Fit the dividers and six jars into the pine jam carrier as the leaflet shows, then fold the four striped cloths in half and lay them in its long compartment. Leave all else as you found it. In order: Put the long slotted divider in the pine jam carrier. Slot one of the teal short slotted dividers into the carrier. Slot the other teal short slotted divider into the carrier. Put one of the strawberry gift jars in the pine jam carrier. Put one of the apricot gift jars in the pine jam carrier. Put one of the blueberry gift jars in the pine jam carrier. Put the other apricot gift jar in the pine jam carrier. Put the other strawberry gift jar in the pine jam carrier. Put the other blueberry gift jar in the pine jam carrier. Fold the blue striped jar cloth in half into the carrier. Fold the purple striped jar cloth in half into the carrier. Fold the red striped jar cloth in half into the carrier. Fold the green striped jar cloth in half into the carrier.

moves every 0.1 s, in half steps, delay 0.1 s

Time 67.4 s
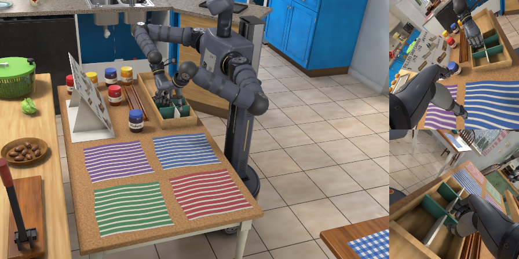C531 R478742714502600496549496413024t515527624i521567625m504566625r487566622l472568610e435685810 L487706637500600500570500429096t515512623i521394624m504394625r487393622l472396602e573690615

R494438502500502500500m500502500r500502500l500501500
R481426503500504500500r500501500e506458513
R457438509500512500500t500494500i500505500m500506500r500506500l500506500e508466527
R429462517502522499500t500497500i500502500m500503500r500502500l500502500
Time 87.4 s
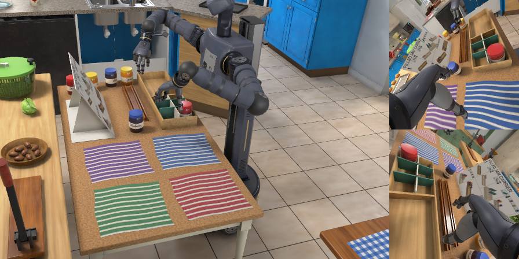C531 R444719760501600499474499404084t515497624i524596626m506596625r490540566l479539559e463677861 L487706637500600500570500429096t515512623i521394624m504394625r487393622l472396602e574690615

R431500582503504500500
R431500582503504500500
R431500582501504502500
R431502579500504500500
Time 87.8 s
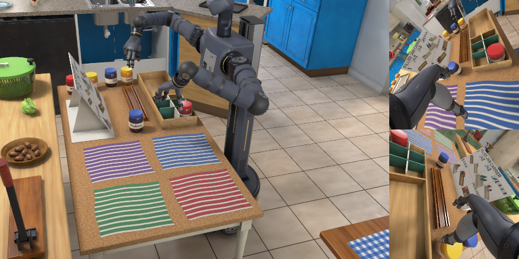C531 R429719778500600500471500404084t515497624i524596626m506596625r490540566l479539559e472684869 L487706637500600500570500429096t515512623i521394624m504394625r487393622l472396602e573690615

R436508575500504500500
R453524555
R477544528
R494548508
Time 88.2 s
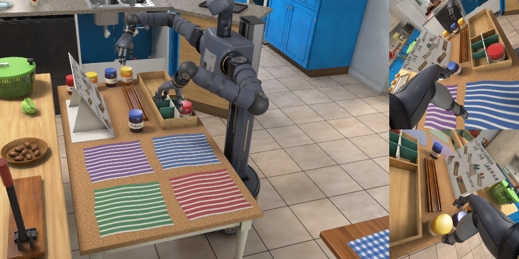C531 R417722792501600499469500405084t515497624i524596626m506596625r490540566l479539559e476686872 L487706637500600500570500429096t515512623i521394624m504394625r487393622l472396602e573690615

R500536500
R502520499
hold
hold
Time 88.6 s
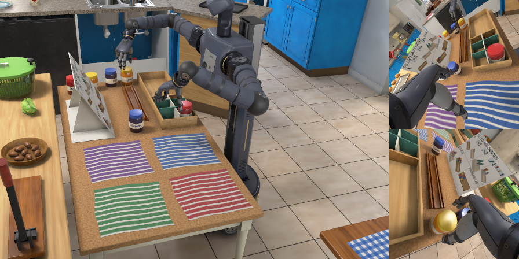C531 R417729792500600500469500405084t515497624i524596626m506596625r490540566l479539559e477687872 L487706637500600500570500429096t515512623i521394624m504394625r487393622l472396602e573690615

hold
R499502498t500503500m500499500
R499508498t500509501i499497500m500496500r500500499l500500499
R499516498t500503500i499500500m500498500r500500501l500500501
R500522500t500508500i500496500m500495500r500500499l500500499
